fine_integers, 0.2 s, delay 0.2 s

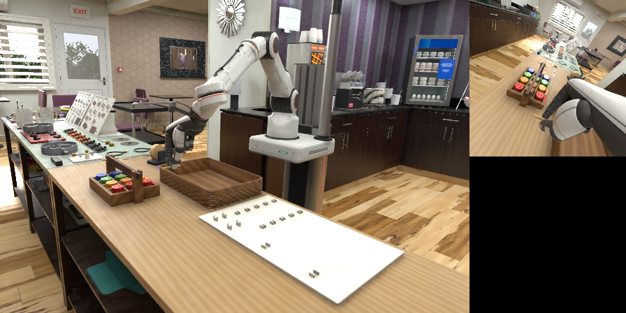R 724 40 936, 17 -6 -98, -17 -98 4, 0, tips 21 55 176, 23 78 178, 9 64 89, -15 61 79, -31 60 72. Base. Camera 1314 938 1248, -68 -69 -25, -72 70 3
72371,3951,93643,30683,-2568,2753,0,2145,5499,17626,2338,7814,17816,932,6368,8916,-1472,6112,7919,-3133,5966,7210,0,0,0

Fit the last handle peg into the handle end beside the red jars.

73867,-5654,92788,30596,-2589,2792,0,2312,6679,17237,2523,6597,17400,925,6382,8976,-1510,6165,7881,-3063,5957,7208,6,-12,-2
